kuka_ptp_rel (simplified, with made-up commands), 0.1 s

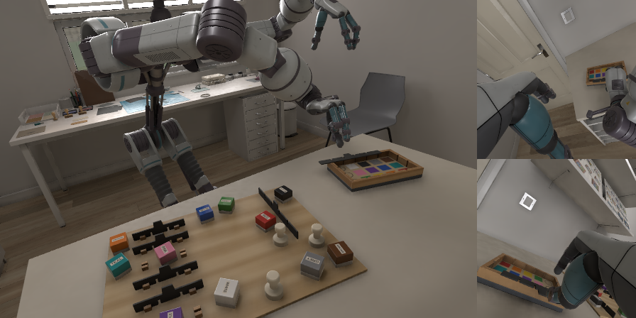R joints 126 -14 -124 86 46 -115 141, 743 181 82, 57 -35 -74, 56 -49 67, 15, tips 21 33 153, 23 84 155, 9 54 93. L joints 86 89 -32 128 82 -82 39, 563 423 324, 0 0 -100, -100 0 0, 119, tips 22 14 152, 30 -130 154, 6 -130 154. Torso joints 422. Camera 1090 -558 425, -67 59 -44, 70 71 -10

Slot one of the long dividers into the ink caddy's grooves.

R: PTP_REL {A1 -1.38, A2 0.35, A3 0.25, A4 -0.86, A5 -1.63, A6 0.00, A7 -0.65}
R: GRIP(15.3)
L: PTP_REL {A1 -0.02, A2 0.06, A3 -0.01, A4 0.08, A5 0.01, A6 0.05, A7 0.05}
